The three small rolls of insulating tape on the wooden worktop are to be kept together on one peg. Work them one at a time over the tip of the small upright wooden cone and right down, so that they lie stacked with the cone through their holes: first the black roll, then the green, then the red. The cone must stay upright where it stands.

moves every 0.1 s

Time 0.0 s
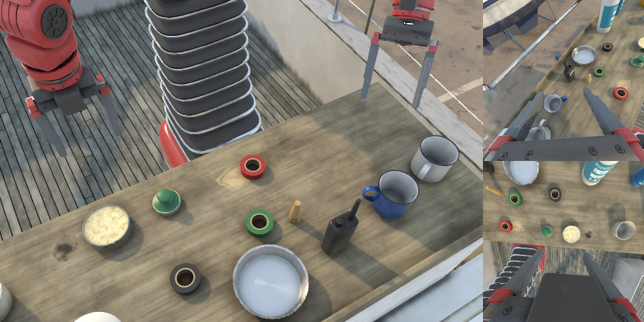C554 R439634357500600500412500452080e460568402 L569640385483573434408511536080e580616472

R500499501 L500499501
R501501498499501500500 L500498501
R503505494498501500500
R508515486495503499500
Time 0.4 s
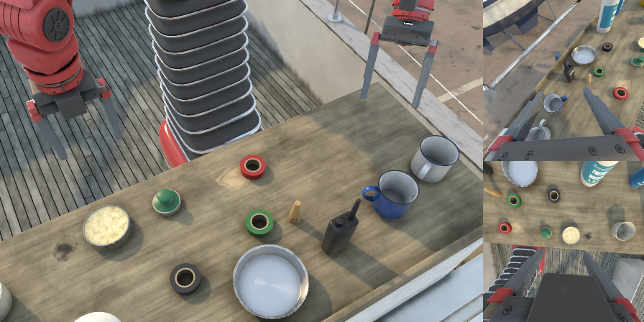C554 R439634356500600499412500453080e460568401 L569639385483573434408511536080e580616472

R513526478492505498500
R515531476491506497500
R514528480491506498500
R511522485492505498500
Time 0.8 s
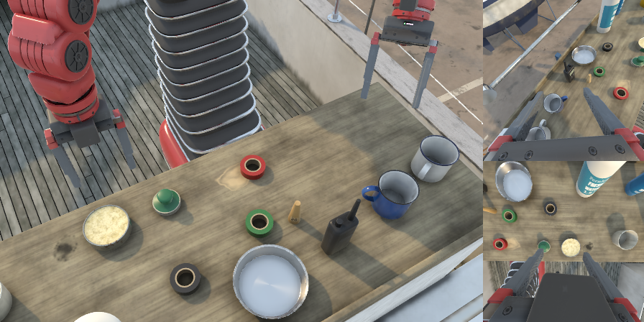C554 R444645347502599489409498459080e460572401 L569639385483573434408511536080e580616472

R511519487492505499500
R509518489492505498500
R507515487491506499500
R507513490492505498500
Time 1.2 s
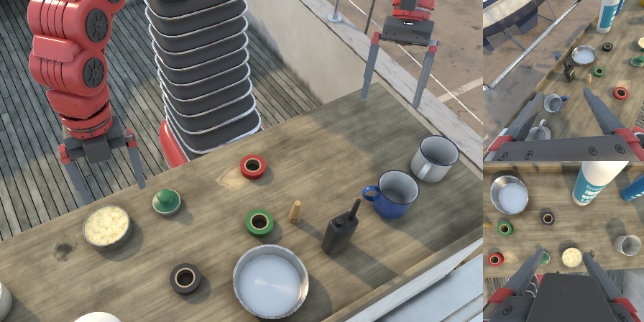C554 R447652343503598480406496466080e462576403 L569639385483573434408511536080e580616472

R508513494494503499500
R509514498495502499500e482594510 Le499500499
R509512498494502499500e465595512
R510513497494501500500e458587513 Le498495502
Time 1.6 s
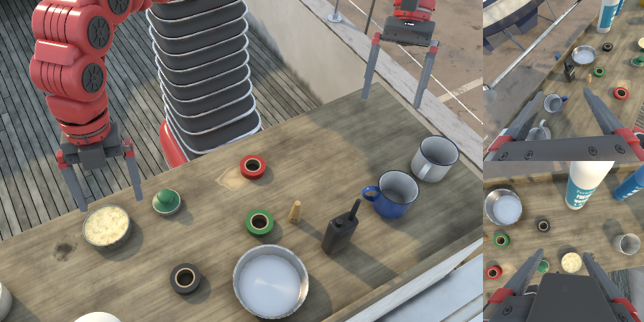C554 R446653340503597475403497474080e461587403 L569639385483573434408511537080e580616472

R522525502495496500500e460579515
R531540507497494500500e467573516
R535554508495497499500e468573520
R533554502491503497500e468567523
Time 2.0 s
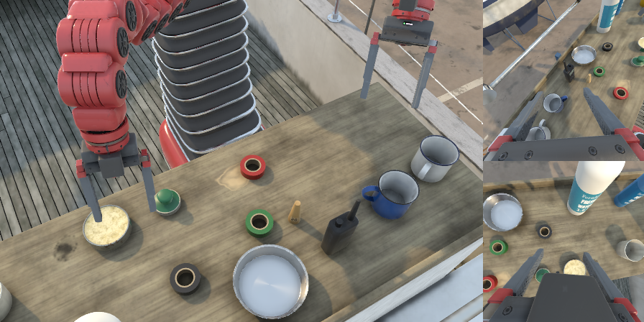C554 R452661338502594467403494475080e452607407 L569640385483573434408511536080e580616472

R527550495486508496500e474561523 L500498501
R526548492483511494500
R528550492482511494500
R528550492482511494500
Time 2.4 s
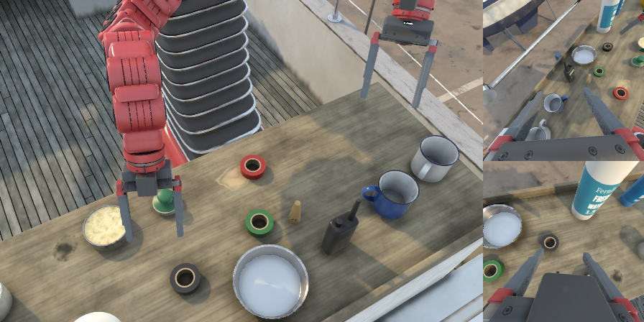C554 R462679335502586449401495488080e445627415 L569639385483573434408511536080e580616472

R526546491484510495500
R522541491486509496500
R518533491489507497500
R513528493492505498500
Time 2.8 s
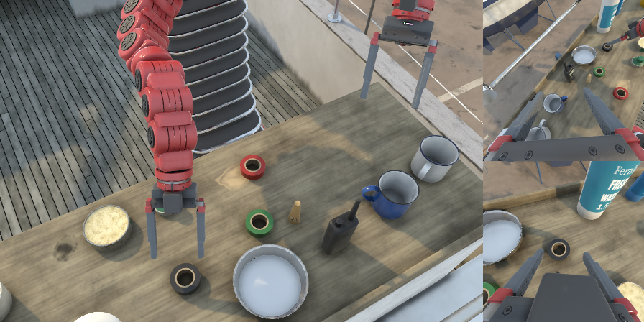C554 R470694332500578437400499499080e450640421 L568639385483573434408511536080e580616472

R509519494494504499500
R507512495495503499500
R504507498
Re504512500
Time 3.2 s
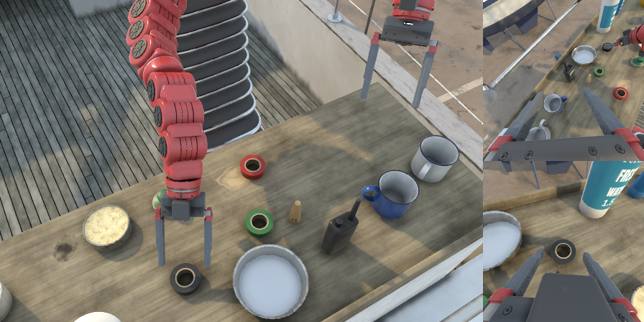C554 R472699330499574433400500502080e455645423 L569639385483573434408511536080e580616472

hold
hold
hold
R500498500
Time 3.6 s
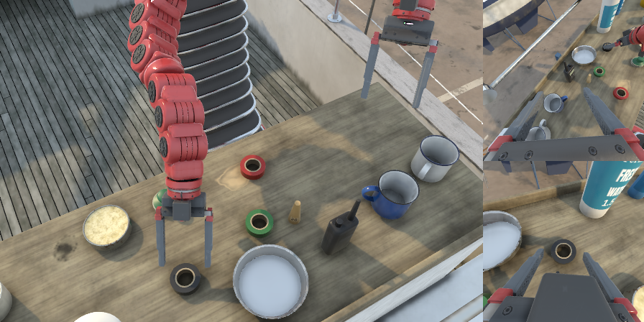C554 R472699330498574433400500502080e455647423 L569639385483573434407511536080e580616472

R500500499
R500505496
R499511492
R499518487
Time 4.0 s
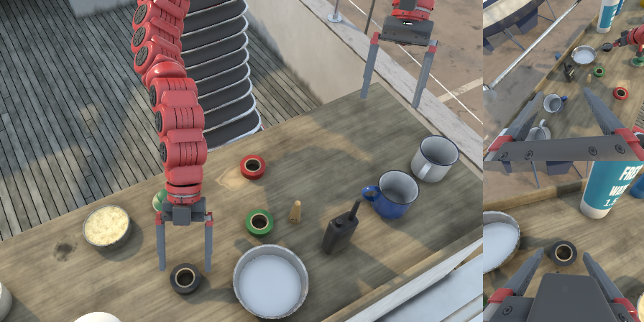C554 R473700328499574433400500502080e457648422 L568639385483573434408511536080e580616472

R498520487
R499517490
R500509495
R499504499
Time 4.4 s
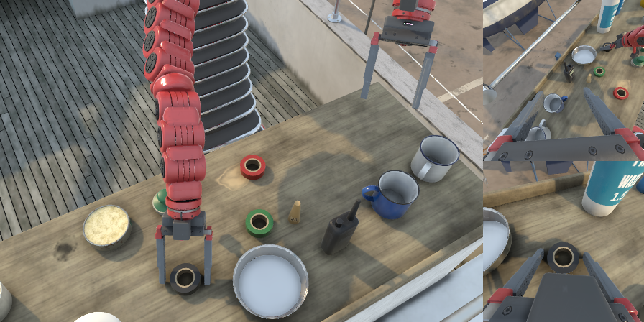C554 R472707324499575433400500502080e462648419 L569639385483573434408511536080e580616472

hold
hold
R500499501500500500460
R500499501500500500460
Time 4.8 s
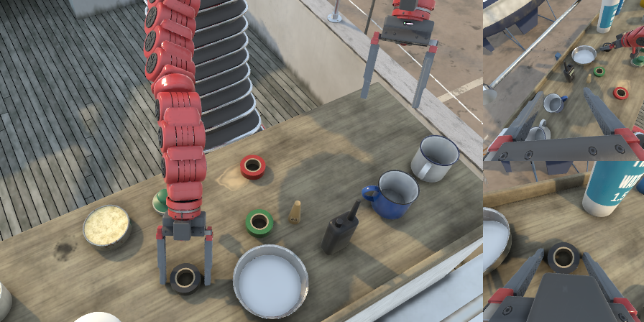C554 R472707324499574433400500502072e463648418 L569639385483573434408511536080e580616472

R500499501500500500460
R499498501500500500460
R499498501500500500490
R499498501500500500490
R500498501500500500490
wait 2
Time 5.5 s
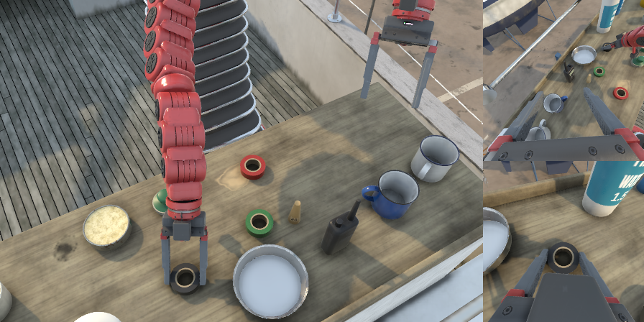C554 R472707324499574433400500502060e463648418 L569639385483573434408511536080e580616472

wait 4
R500497502
hold
hold
hold
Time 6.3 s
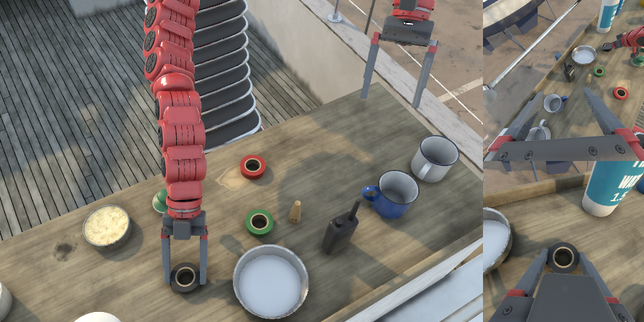C554 R472707324499575433400500502060e462648419 L569639385483573434408511536080e580616472

R499492501
R500483501500499500500
R504468503499495500500
R510457506500491500500
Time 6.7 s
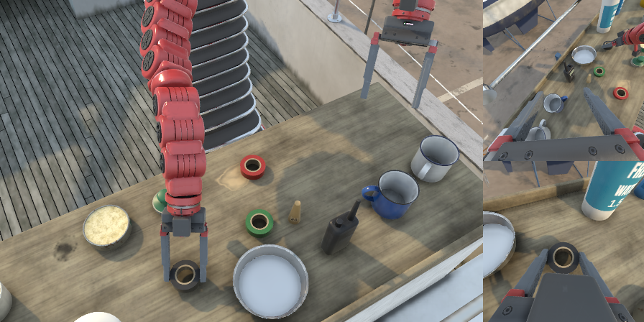C554 R473702324500574433400500500060e460647419 L569639385483573434408511536080e580616472

R520454513500485500500
R530457518501481499500
R539466522500478499500
R542474525500477499500
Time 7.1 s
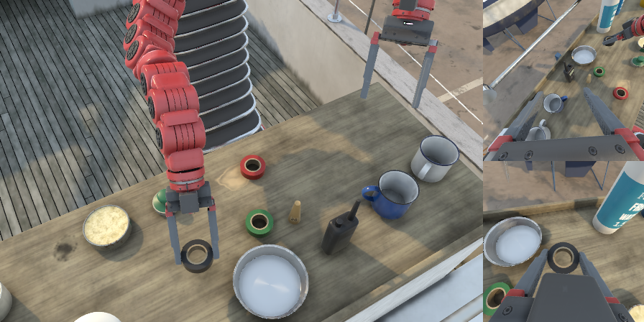C554 R482687330513574434402500480060e453643420 L569639385483573434408511536080e580616472

R545481526500476499500
R544486527501476500500
R544490527501476500500
R544493527501476500500
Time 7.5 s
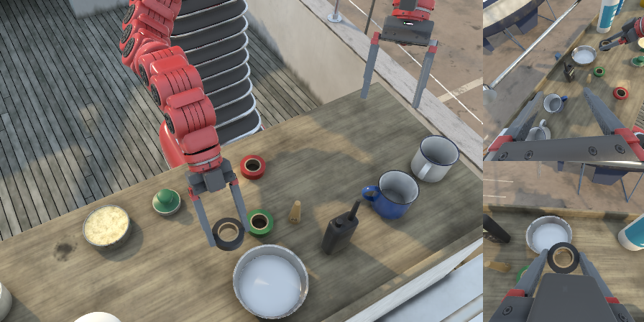C554 R497682338531574440411499454060e452643421 L569639385483573434408511536080e580616472

R545495528500476499500
R546497529500476499500
R546498530500477499500
R545499530501478500500
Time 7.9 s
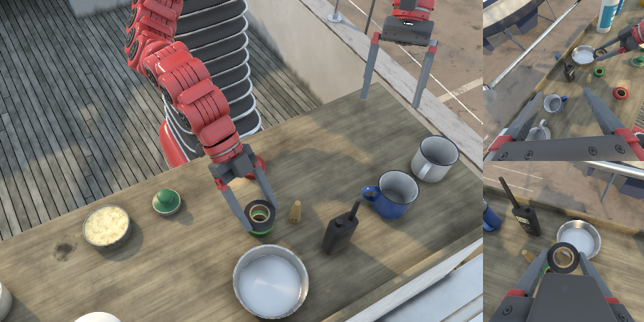C554 R513681348547574452428500430060e455644422 L569639385483573434408511536080e580616472

R543501529501481500500
R539502526500484500500
R534504522500487500500
R527505518500490500500
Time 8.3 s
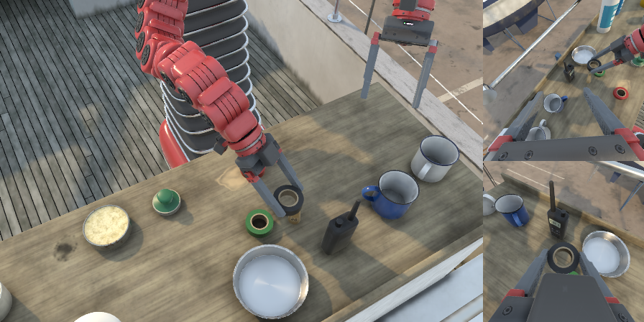C554 R526682357555574462443500418060e461645422 L569639385483573434408511536080e580616472

R517506512
R509506507500497499500
hold
R501501502
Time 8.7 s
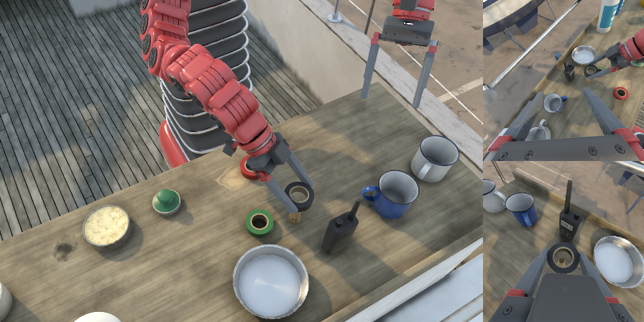C554 R532684361558574466449500414060e464647422 L569639385483573434408511536080e580616472

hold
hold
R500502501
R500507501
R500516502500500501500
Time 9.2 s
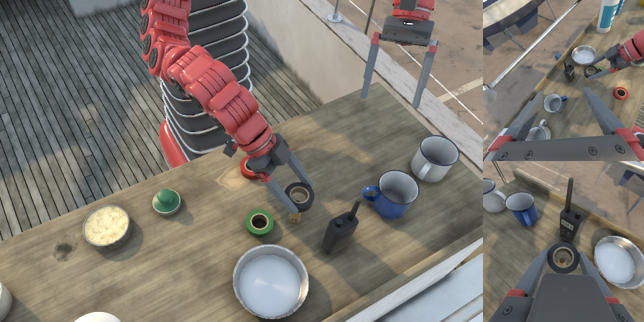C554 R532686361558574466450500414060e464647423 L569639385483573434408511536080e580616472

R500524502
R500530501
R499533501
R499532501
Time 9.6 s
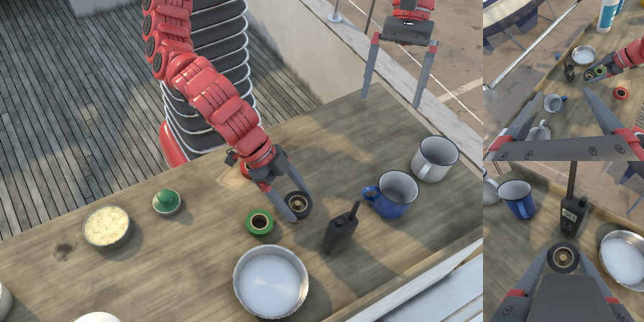C554 R533696361558575467450500414060e465652425 L569639385483573434408511536080e580616472

R499529502
R499522501
R499518502
R499511501
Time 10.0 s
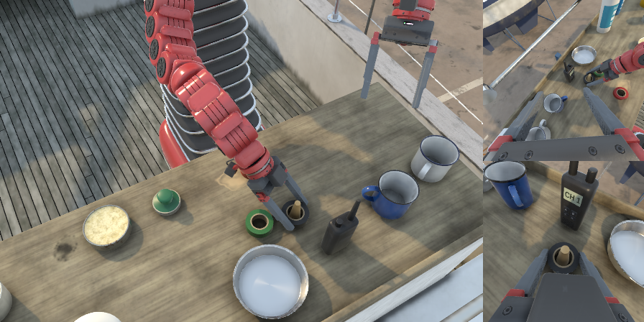C554 R532705361557575467450500414060e466656426 L569639385483573434408511536080e580616472

R500507501
hold
R500501501500500500519
hold
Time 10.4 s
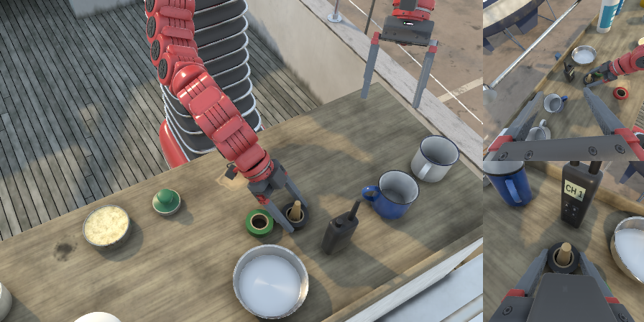C554 R533707361557575466450500414060e467657427 L569639385483573434408511536080e580616472

hold
hold
hold
hold
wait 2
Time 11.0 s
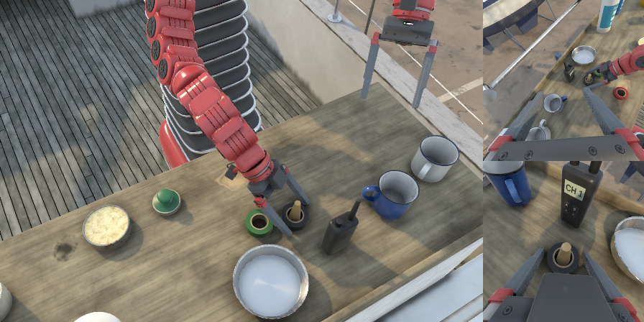C554 R533707361557575467450500414079e467657427 L569639385483573434408511536080e580616472

R497493502
R494484504e491493499
R488470506e483489499
R484458509e477484498
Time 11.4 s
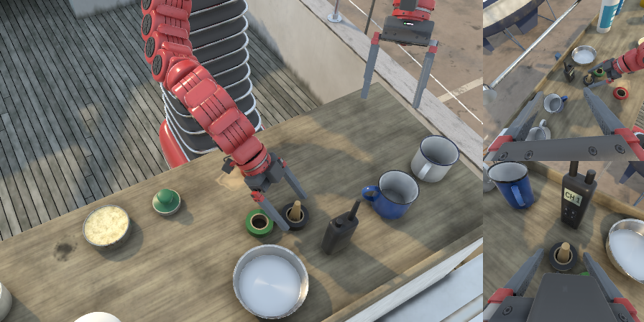C554 R530701362557575466449500414079e464655427 L569639385483573434408511536080e580616472

R475454508
R470457507500500501500
R462471502501500501500
R458487498
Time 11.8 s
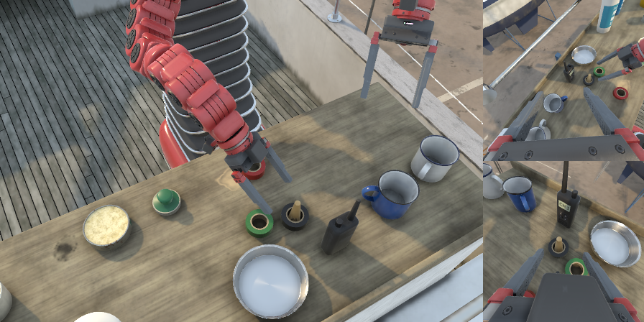C554 R521689364556575466449499414079e453649427 L569639385483573434408511536080e580616472

R458504493
R463516491
R476523491
R488524493500500501500
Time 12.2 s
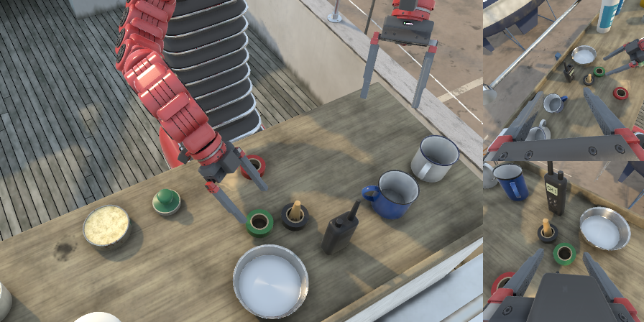C554 R507694361557575467449500414079e445650427 L568639385483573434408511536080e580616472

R498519495
R502512497500500501500
hold
hold
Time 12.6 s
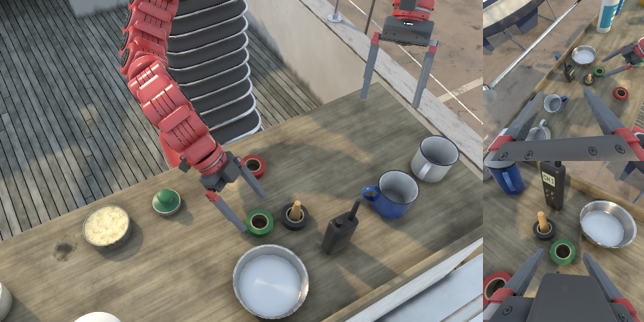C554 R508699359556576467450500414079e447652427 L569639385483573434408511536080e580616472

hold
R502503499
R505509498
R509516495
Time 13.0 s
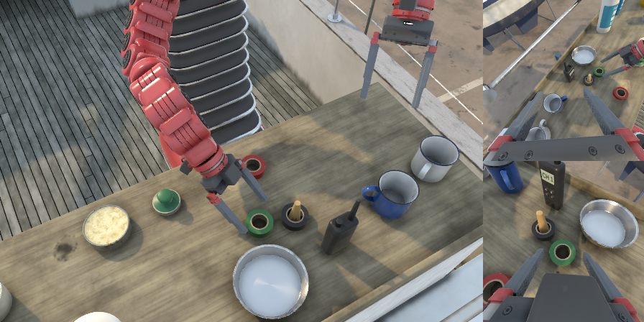C554 R508700359556576467449500414079e448653426 L569639385483573434408511536080e580616472

R512520495
R511518495
R507514497
R503506499
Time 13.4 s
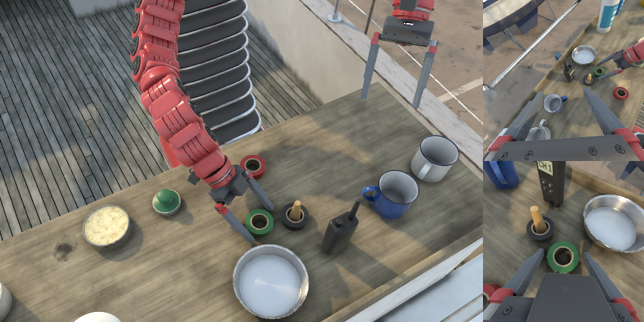C554 R512707357556576467450500414079e453655425 L569639385483573434408511536080e580616472

hold
hold
R500499501500500500460
R500499501500500500460
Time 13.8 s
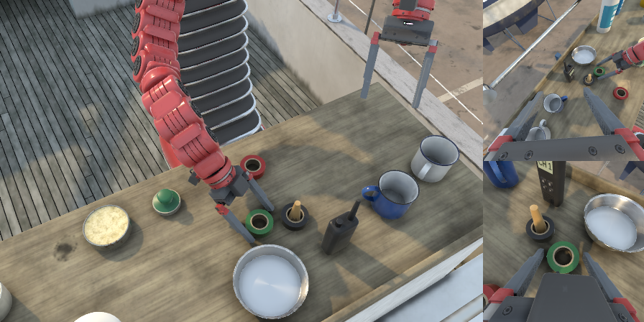C554 R512708357556576467449500414071e453655425 L569639385483573434408511536080e580616472

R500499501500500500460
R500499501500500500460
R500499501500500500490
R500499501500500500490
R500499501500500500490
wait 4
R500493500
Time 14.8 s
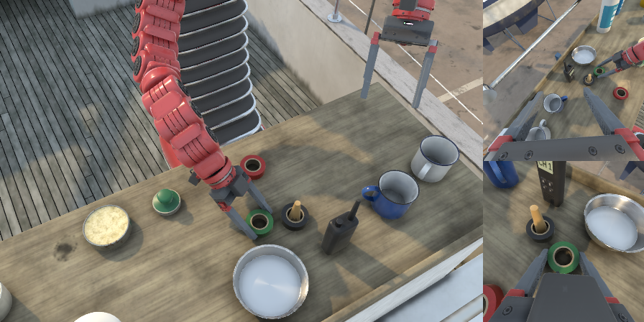C554 R512708357556576467449500414060e453655425 L569639385483573434408511536080e580616472

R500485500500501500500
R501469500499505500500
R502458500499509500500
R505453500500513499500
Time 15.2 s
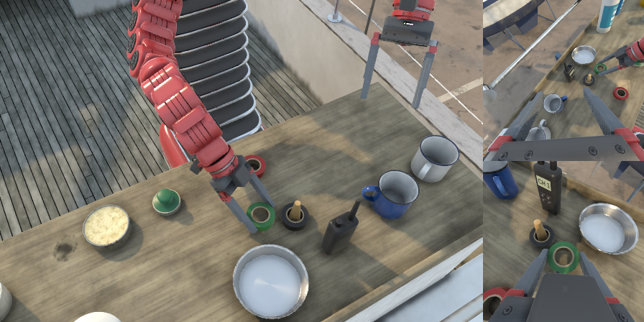C554 R513697357553576463443499418061e452653426 L569639385483573434408511536080e580616472

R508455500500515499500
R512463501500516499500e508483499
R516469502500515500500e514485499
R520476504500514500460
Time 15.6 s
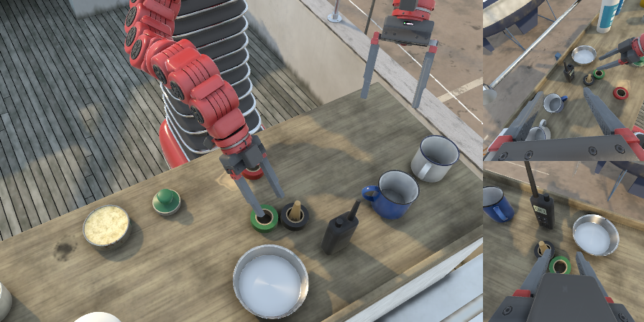C554 R516686357546576455430500428050e454647426 L569639385483573434408511536080e580616472

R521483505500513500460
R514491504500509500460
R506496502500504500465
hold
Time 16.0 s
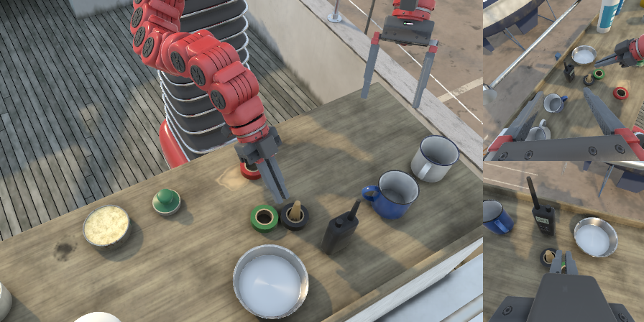C554 R522682358540576449422500437006e460645426 L569639385483573434408511536080e580616472

hold
R496501502500498500540
R492504504500496500540
R486508505500491500540
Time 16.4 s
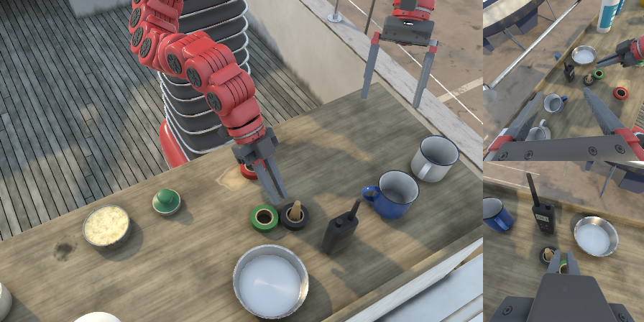C554 R520683359542576451424500435019e459645426 L569639385483573434408511536080e580616472

R482512507500487500540
R481515507500484500540
R482516508500484500539
R485515506500484499500
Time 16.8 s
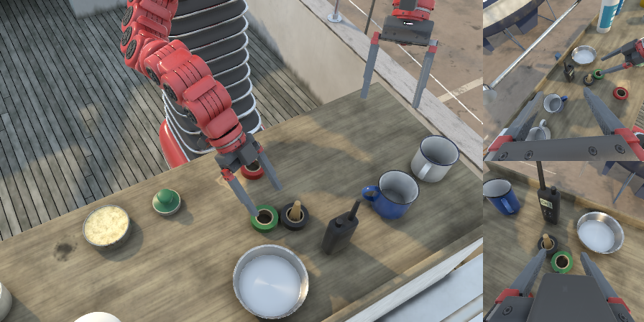C554 R514688361550576459438500422077e451648427 L569639385483573434408511536080e580616472

R487515506500485499500
R490515505500487500500
R492514504500488500500
R495515503500490500500
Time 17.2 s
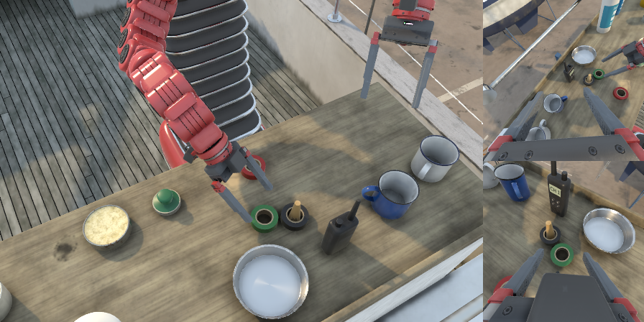C554 R510694362557576468451500413080e447650427 L569639385483573434408511536080e580616472

R497515502500492500500
R501511501500494500500
R501507501500496501500
R501503501
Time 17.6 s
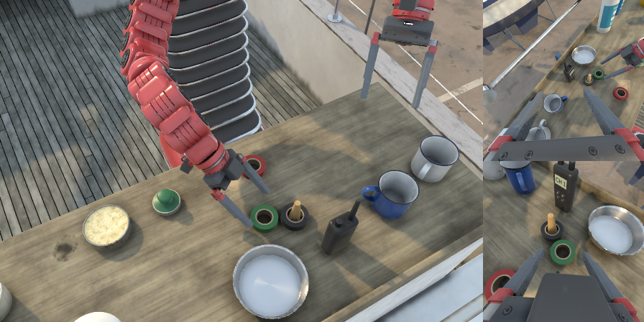C554 R510698362559576473457500410080e448652426 L569639385483573434408511536080e580616472

hold
hold
hold
R502503499
R505508497
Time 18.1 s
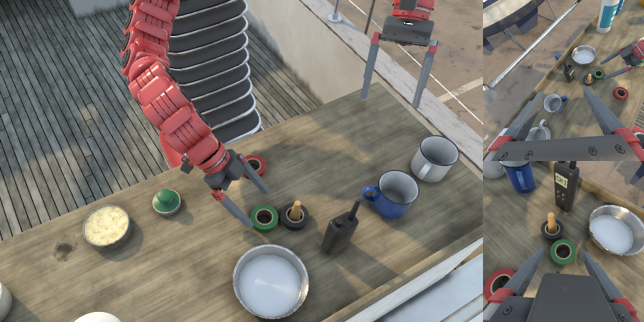C554 R510699362559576473458500409080e448652425 L569639385483573434408511536080e580616472

R509516496
R512520495
R510519496
R508514498
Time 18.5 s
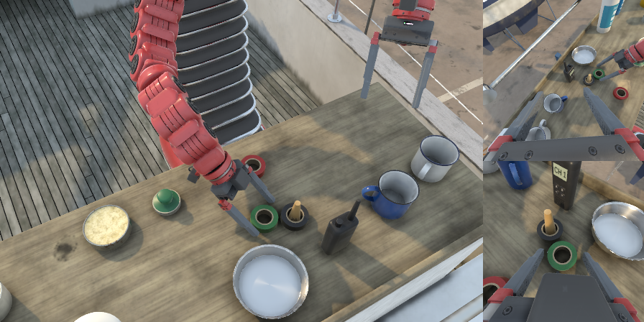C554 R514706360559576473458500409080e453654424 L569639385483573434408511536080e580616472

R504507500
hold
hold
R499499501500500500460
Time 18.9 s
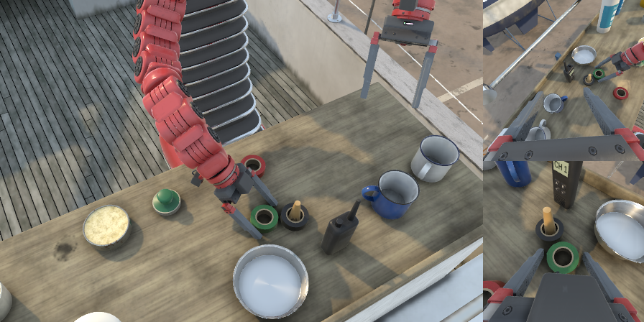C554 R515708360559576473458500409080e454655424 L569639385483573434408511536080e580616472

R500499501500500500460
R500499501500500500460
hold
R499499501499500500460
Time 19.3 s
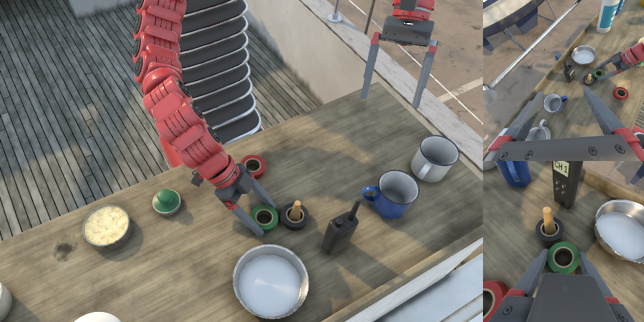C554 R515708360559576473458500409061e454655424 L569639385483573434408511536080e580616472

R499499501500500500490
R499499501500500500490
R500499501500500500490
hold
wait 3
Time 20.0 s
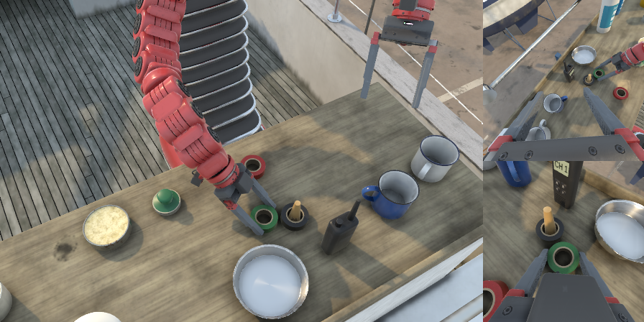C554 R515708360559576473458500409060e454655424 L569639385483573434408511536080e580616472

R500493500
R500485500
R500471500500503500500
R500461500500506499500
